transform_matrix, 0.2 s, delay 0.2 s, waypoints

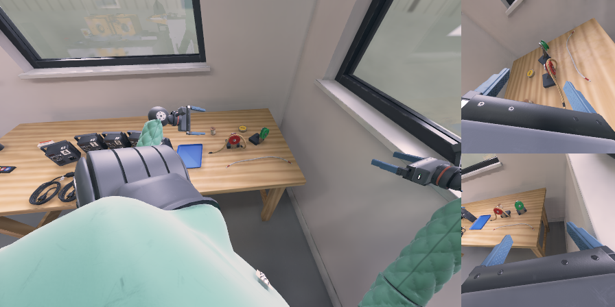R 781 -23 335, 29 86 -42, 94 -34 -5, 110. L 425 667 285, 88 -22 -42, -47 -54 -70, 110. Camera 109 65 759, 44 52 -73, 76 -65 0
right matrix: 0.182 0.939 0.294 0.781 0.377 -0.342 0.861 -0.023 0.908 -0.046 -0.416 0.335; gripper: 0.110
left matrix: 0.066 -0.467 0.882 0.425 -0.813 -0.537 -0.223 0.667 0.578 -0.702 -0.415 0.285; gripper: 0.110

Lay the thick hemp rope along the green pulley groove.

right matrix: 0.181 0.939 0.294 0.781 0.376 -0.342 0.861 -0.024 0.909 -0.045 -0.415 0.334
left matrix: -0.093 -0.496 0.863 0.436 -0.976 -0.128 -0.178 0.673 0.199 -0.859 -0.472 0.279
